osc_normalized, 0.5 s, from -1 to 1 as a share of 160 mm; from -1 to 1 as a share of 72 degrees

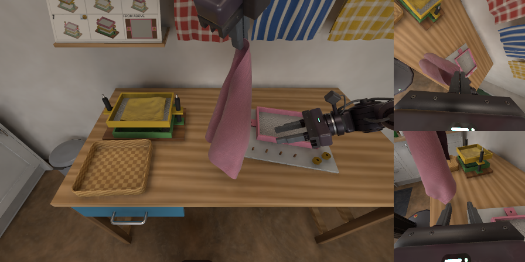R 495 -263 188, 18 83 -53, 98 -21 0, 36. L 475 -82 476, 47 -28 -83, 54 -66 53, 2. Base. Head 0 47. Camera 135 -3 595, 68 0 -73, 0 -100 0

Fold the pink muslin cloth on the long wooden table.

[-0.068, -0.026, -0.017, -0.027, 0.008, -0.012, 0.34, -0.013, -0.005, -0.028, -0.032, 0.093, 0.181, 1.00, 0.000, 0.000, 0.000, 0.000, 0.000]
